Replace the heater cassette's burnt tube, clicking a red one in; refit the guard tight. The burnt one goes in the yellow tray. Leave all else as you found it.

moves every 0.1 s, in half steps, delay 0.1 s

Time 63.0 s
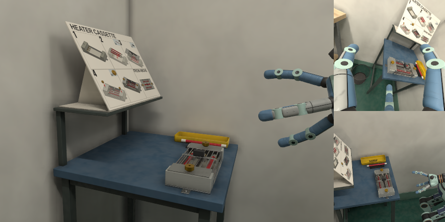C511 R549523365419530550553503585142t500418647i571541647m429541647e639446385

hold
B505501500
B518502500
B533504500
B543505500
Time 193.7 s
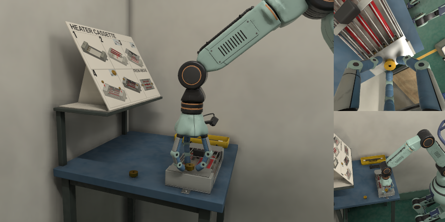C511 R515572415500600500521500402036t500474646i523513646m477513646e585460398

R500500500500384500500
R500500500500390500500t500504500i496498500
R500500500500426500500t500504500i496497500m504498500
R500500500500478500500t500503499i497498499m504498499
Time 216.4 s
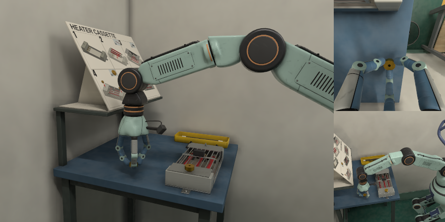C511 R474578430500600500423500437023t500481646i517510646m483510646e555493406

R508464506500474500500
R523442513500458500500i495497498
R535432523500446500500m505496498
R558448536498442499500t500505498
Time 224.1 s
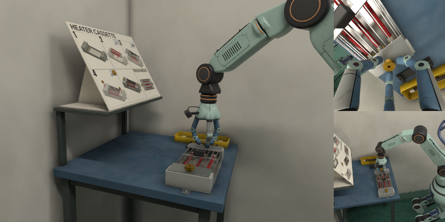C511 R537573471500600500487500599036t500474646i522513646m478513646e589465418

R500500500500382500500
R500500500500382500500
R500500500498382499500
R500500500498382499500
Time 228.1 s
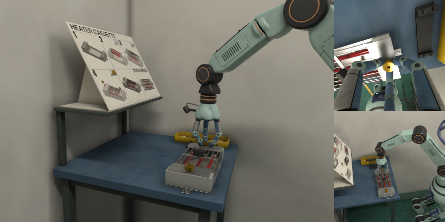C511 R537573471500600500596500529022t500481646i516508645m484510646e588465418

R500498500503620499500
R500498500500612500500
R500498500500568500500
R500498500500526500500
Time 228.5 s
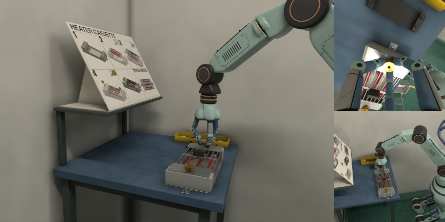C511 R537573471500600500587500450022t500481646i516509645m484511646e589465418

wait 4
R499498502
R499496502
hold
Ri490493495m510490494
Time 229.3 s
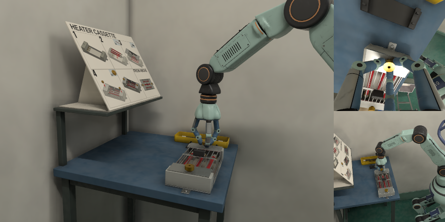C511 R537573471500600500584500446022t500481646i516509646m484511646e589465418

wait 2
R499498502500496500500t500505498i495496497m505495497
R499498502500486500500t500501500i500500499m501500500
R500496500500446500500t500498500i502501500m498501500
R500496500500406500500t500496500i504501500m497502500
R500498500500386500500t500495500i504501500m497502500
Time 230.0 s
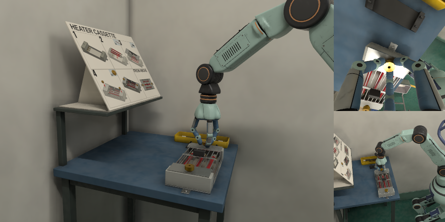C511 R537573471500600500593500462024t500480646i517510646m482511647e589465418

R500500500500380500500m497502500
R500500500500380500500i502502500m497501500
R500500500500382500500t500498500i502502501
R500500500500382500500
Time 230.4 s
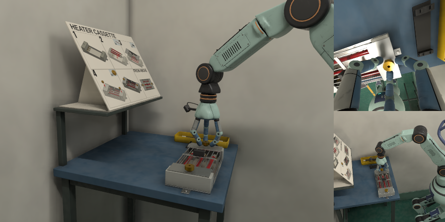C511 R537572471500600500589500546033t500475646i521511646m479513646e589465418

R500500500498380499500m499500500
R500500500498382499500i501501500
R500500500499382502500
R500500500499380502500
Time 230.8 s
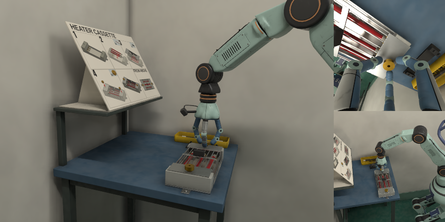C511 R537572471501600500520500598036t500474646i522513647m478513646e589465418

R500500500500382500500
R500500500500384500500
R500500500500380500500
R500500500500382500500
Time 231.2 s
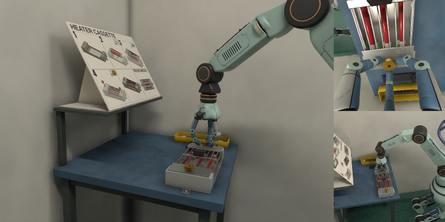C511 R536572471500600500437500577036t500474646i523513646m478513647e589464418

R500500500500382500500
R500500500500382500500
R500500500500380500500
R500500500500382500500
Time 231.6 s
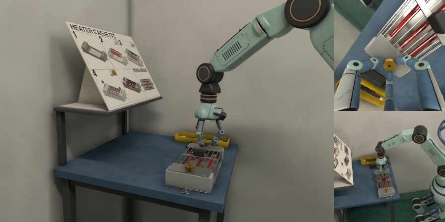C511 R537572471500600500400500500036t500474646i523513646m477513647e589464418

R500500500500382500500
R500500500500382500500
R500500500500382500500
R500500500500382500500
